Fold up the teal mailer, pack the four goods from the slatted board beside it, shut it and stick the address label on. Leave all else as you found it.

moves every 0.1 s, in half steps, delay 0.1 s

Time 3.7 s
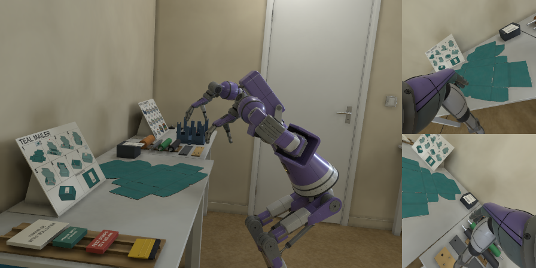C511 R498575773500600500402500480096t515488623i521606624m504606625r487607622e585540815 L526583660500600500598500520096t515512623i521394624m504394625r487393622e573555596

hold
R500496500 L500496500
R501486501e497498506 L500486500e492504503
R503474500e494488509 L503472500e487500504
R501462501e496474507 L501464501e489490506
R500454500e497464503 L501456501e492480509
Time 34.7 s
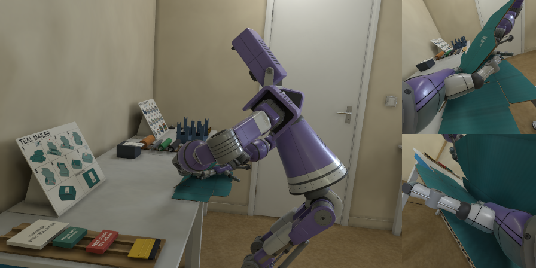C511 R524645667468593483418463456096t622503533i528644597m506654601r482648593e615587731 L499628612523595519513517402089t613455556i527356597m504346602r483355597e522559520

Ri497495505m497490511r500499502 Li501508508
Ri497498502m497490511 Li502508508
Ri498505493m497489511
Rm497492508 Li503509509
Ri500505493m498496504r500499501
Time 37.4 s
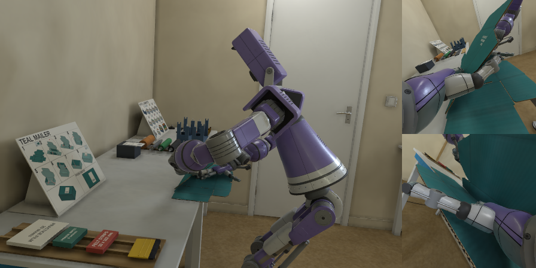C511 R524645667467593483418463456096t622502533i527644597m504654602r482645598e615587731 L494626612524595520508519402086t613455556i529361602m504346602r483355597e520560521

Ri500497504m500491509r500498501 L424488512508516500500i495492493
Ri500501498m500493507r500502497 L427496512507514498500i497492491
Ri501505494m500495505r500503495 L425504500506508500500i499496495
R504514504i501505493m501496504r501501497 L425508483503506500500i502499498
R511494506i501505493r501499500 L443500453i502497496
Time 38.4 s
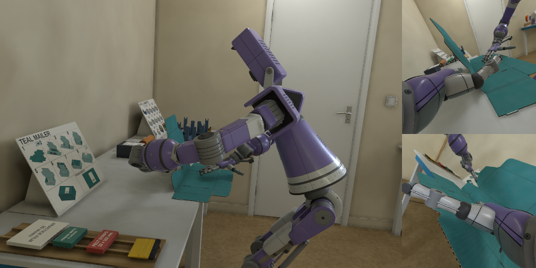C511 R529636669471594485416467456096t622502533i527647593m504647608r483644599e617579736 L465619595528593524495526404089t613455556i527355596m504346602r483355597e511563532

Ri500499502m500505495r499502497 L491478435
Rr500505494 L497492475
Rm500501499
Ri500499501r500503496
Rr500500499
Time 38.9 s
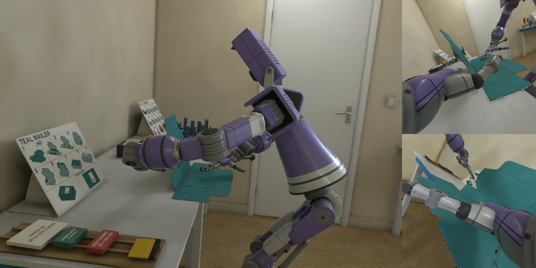C511 R530635669471595485416467456096t622502533i527645595m504653602r482646596e617578737 L462614582528593524495526404089t613455556i527355596m504346602r483355597e512560528

Rr500498502 Li500499499
B499499501
B494495506
B486488514
R504500501 B477479522
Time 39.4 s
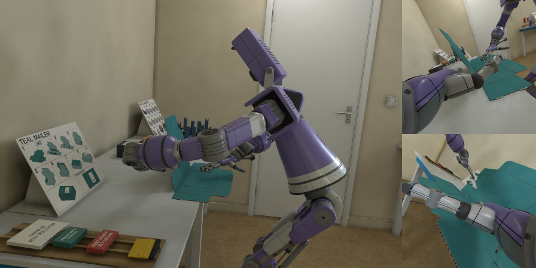C511 R530635669472595485416468456096t622502533i527644597m504653602r482645597e617578737 L463614582528593524495526404090t613455556i527355595m504346602r483355597e514560528

Li500501501 B470472529
B466468533
L500500500i500501501 B464465537
Li500501501 B464466537
B464466537
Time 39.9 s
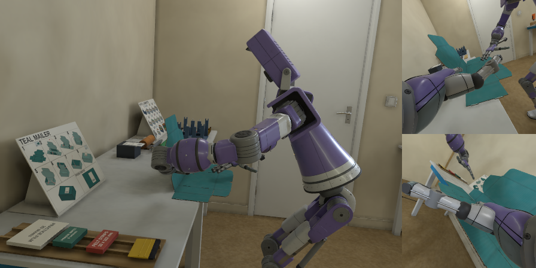C511 R545635670473595482422467447096t622502533i527644597m504653602r482645597e624578747 L488614576525593527505526404089t613455556i527356596m504346602r483355597e543560528

B467469533
B472474527
B479481521
B487488513
B495496505
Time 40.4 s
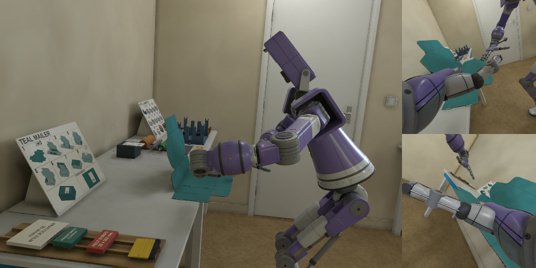C511 R561635672475594479428467439096t622502532i527644597m504653602r482645597e630578757 L514614572522593529516526405089t613455556i527357597m504346602r483355597e574560531

hold
hold
hold
hold
hold
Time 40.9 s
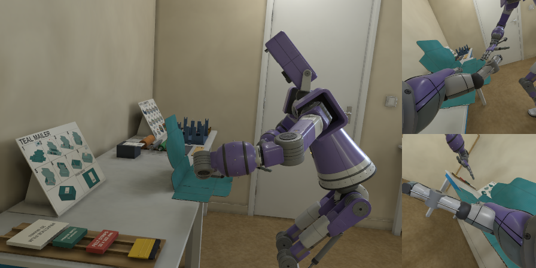C511 R561635672476595479429467438096t622502532i527644597m504653602r482645597e630578758 L515614571522593529517526405089t613455556i527357597m504346602r483355597e576560531

hold
hold
Re510508496
Re525520488
Re535530481
Re541534475
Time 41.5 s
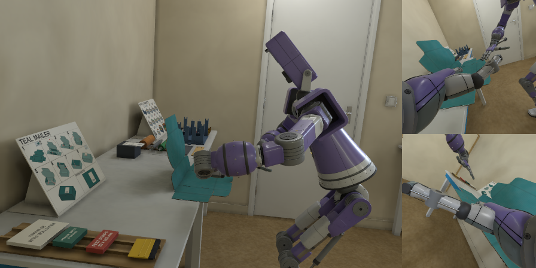C511 R561635672476595478429467438096t622502532i527644597m504653602r482645597e633579757 L516614572522593529517526405089t613455556i527357597m504346602r483355597e576560531

Re542536471
Re543536467
Re543540461
Re546542453
Re549546444
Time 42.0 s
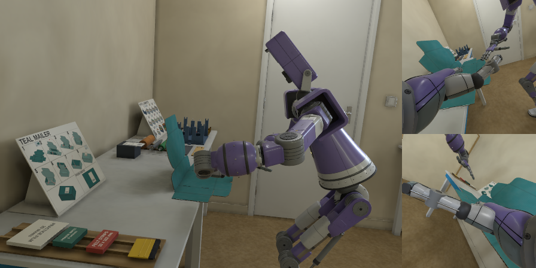C511 R561635672476595478429467438096t622502532i527644597m504653602r482645597e643589749 L516614571522593529517526405089t613455556i527357597m504346602r483355597e576560531

Re547546437
Re547548426
Re544548415
Re540546402
R499500501e534544393
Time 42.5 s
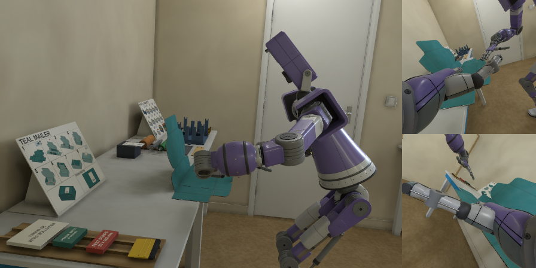C511 R561635672476594478429467438096t622502532i527644597m504653602r482645597e655601731 L516614571522593529517526405089t613455556i527357597m504346602r483355597e576560531

Re525540385
Re515536378
Re505528374
Re496520378
Re493510424
